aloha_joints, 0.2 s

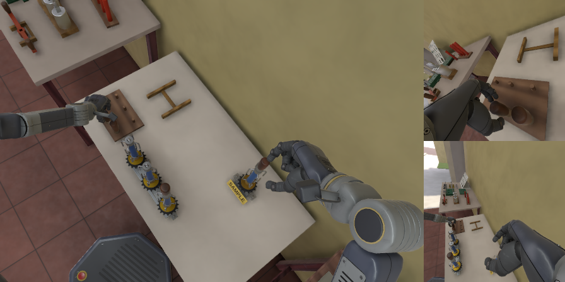R joints 58 79 -50 91 100 -91 12, 476 -211 1391, -21 37 -90, 87 49 0, 24, tips 15 20 124, 15 74 125, 7 43 74, -10 40 66, -22 39 60. L joints 57 44 -111 41 9 -23 82, 504 418 824, 0 0 -100, -87 -50 0, 42, tips 15 -18 124, 24 -75 125, 6 -75 125, -10 -41 66, -21 -39 60. Torso joints 829. Base. Camera 232 -172 1946, 37 15 -92, 59 -80 10
[1.002, 0.766, -1.932, 0.712, 0.152, -0.393, 1.432, 0.43, 0.015, -0.018, 0.124, 0.024, -0.075, 0.125, 0.006, -0.075, 0.125, -0.010, -0.041, 0.066, -0.021, -0.039, 0.060, 1.017, 1.383, -0.877, 1.585, 1.748, -1.584, 0.204, 0.25, 0.015, 0.020, 0.124, 0.015, 0.074, 0.125, 0.007, 0.043, 0.074, -0.010, 0.040, 0.066, -0.022, 0.039, 0.060, 0.829, 0.000, 0.000, 0.000]

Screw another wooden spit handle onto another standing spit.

[0.999, 0.765, -1.928, 0.709, 0.148, -0.393, 1.435, 0.38, 0.015, -0.022, 0.124, 0.024, -0.071, 0.125, 0.006, -0.071, 0.125, -0.010, -0.041, 0.066, -0.022, -0.040, 0.059, 1.017, 1.383, -0.877, 1.585, 1.748, -1.584, 0.204, 0.25, 0.015, 0.020, 0.124, 0.015, 0.073, 0.125, 0.006, 0.044, 0.073, -0.010, 0.040, 0.066, -0.021, 0.039, 0.059, 0.829, 0.000, 0.000, -0.001]
